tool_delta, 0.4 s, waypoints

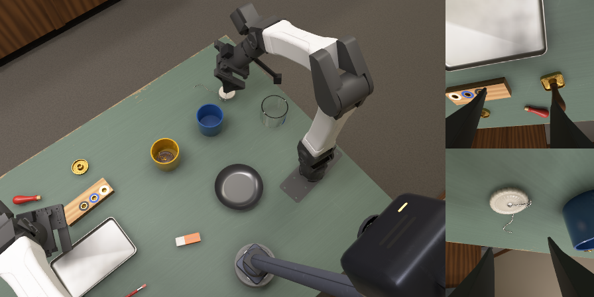R 10 937 638, -64 77 -1, 1 -1 -100, 64. L -393 900 158, -16 93 33, -96 -6 -28, 75. Camera 1008, 0 91 41, 100 0 0

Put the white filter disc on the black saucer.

R520493524465501458506 L500500500
